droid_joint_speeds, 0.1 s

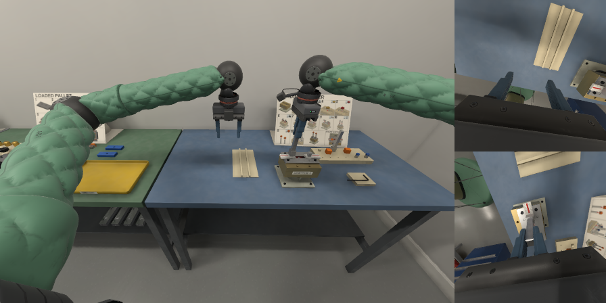R joints 101 42 -86 111 -79 98 148, 703 -123 228, 0 -1 -100, 98 21 0, 13. L joints 95 44 -79 117 99 -101 87, 664 136 212, 0 0 -100, 23 -97 0, 68. Torso joints 583. Base. Camera 149 20 508, 79 19 -58, 23 -97 0

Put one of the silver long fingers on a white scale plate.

[0.00, 0.00, 0.00, 0.00, 0.00, 0.00, 0.00, 1.00, 0.00, 0.00, 0.00, 0.00, 0.00, 0.00, 0.00, 0.38, 0.000, 0.000, 0.000, 0.00]
